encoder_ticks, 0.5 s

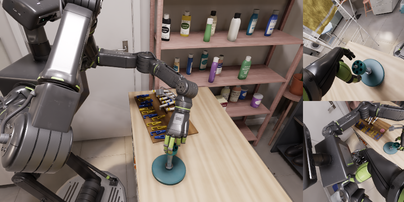R joints 114 38 -55 107 -25 99 -111, 171 -92 528, -82 1 -57, 42 68 -60, 49, tips 15 15 124, 21 79 125, 4 79 125, -12 80 122, -27 82 110. L joints 85 10 -84 64 112 -69 -55, 510 -71 177, 1 0 -100, 23 97 0, 65, tips 15 -7 124, 24 -87 125, 6 -87 125, -10 -41 65, -22 -40 58. Torso joints 464. Base. Camera 488 -596 759, -9 80 -59, 99 13 2
3348,2480,1417,3268,1764,3174,786,49,15,15,124,21,79,125,4,79,125,-12,80,122,-27,82,110,3010,2158,1096,2776,3318,1266,1425,65,15,-7,124,24,-87,125,6,-87,125,-10,-41,65,-22,-40,58,464,0,0,2048

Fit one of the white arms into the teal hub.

3347,2480,1417,3268,1764,3174,786,50,15,15,124,21,80,125,4,79,125,-12,79,122,-27,82,110,3032,2158,1100,2777,3331,1253,1435,65,15,-7,124,24,-88,125,6,-88,125,-10,-40,66,-21,-39,60,464,0,0,2048
